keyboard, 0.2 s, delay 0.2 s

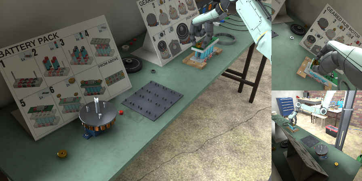R 275 542 1070, 0 100 0, -77 0 63, 10, tips 18 38 148, 21 79 150, 8 54 84, -14 51 74. Base. Camera 642, -1 60 80, 100 1 0

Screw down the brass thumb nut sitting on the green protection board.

> z5 thumb -8 1 0 index 8 -2 0
